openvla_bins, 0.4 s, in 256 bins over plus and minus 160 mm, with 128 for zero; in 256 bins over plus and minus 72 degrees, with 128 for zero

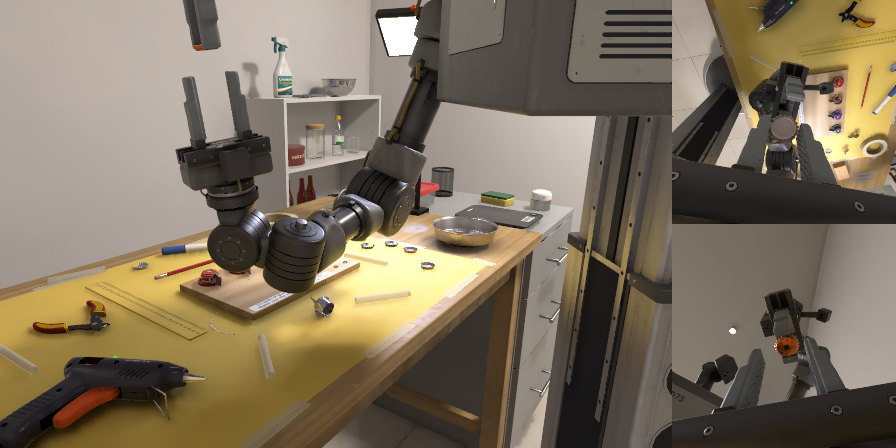R -152 -171 596, -10 -92 -37, -84 28 -47, 43. L -153 -218 568, 9 92 38, -51 -29 81, 29. Base. Camera 357, 0 -96 -28

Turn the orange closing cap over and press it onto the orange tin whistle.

130 128 127 128 128 128 100 128 126 130 128 128 128 60 128 128 128
